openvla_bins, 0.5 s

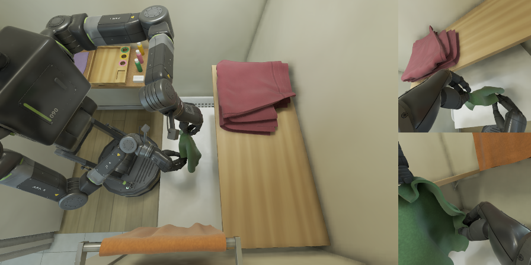R -61 107 773, 80 0 60, 41 72 -55, 0, tips 16 39 125, 23 51 126, 4 50 126, -13 47 122, -28 49 109. L -40 -5 658, -20 46 86, -94 16 -30, 0, tips 15 -45 123, 26 -57 126, 5 -46 121, -10 -43 56, -22 -42 51. Base. Camera 987, 3 -39 -92

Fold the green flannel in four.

126 125 119 107 105 99 0 128 128 128 128 128 128 128 128 128 128 128 128 128 128 128 122 104 139 126 142 142 0 128 128 128 128 128 128 128 128 128 128 128 128 128 128 128 128 128 128
